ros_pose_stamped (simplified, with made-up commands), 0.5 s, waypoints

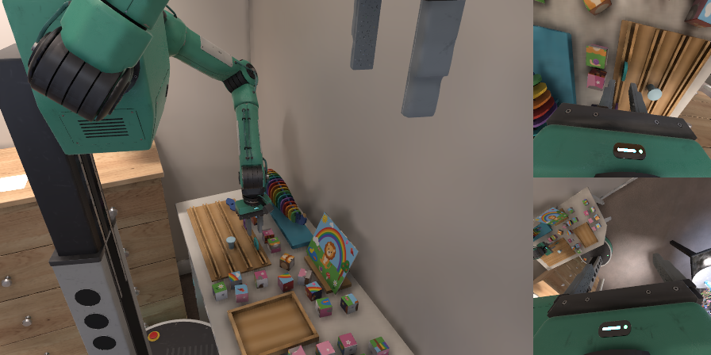R 420 -551 800, 0 0 -100, 0 -100 0, 110. L 346 159 76, 0 0 -100, -96 -27 0, 26. Base. Camera 292 -847 889, 8 85 -52, 99 -11 -2
right_pose: {position: {x: 0.4201, y: -0.5513, z: 0.7998}, orientation: {x: -1.000, y: 0.000, z: 0.001, w: 0.000}}
right_gripper: {position: 0.1100}
left_pose: {position: {x: 0.3462, y: 0.1591, z: 0.0760}, orientation: {x: 0.796, y: -0.605, z: 0.000, w: 0.001}}
left_gripper: {position: 0.0263}
base: {forward: 0.0000, left: 0.0000, turn_left: 0.000}

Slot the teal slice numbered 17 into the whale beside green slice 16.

right_pose: {position: {x: 0.4200, y: -0.5510, z: 0.7998}, orientation: {x: -1.000, y: 0.000, z: 0.001, w: 0.000}}
left_pose: {position: {x: 0.3447, y: 0.1579, z: 0.0443}, orientation: {x: 0.795, y: -0.607, z: -0.001, w: 0.001}}
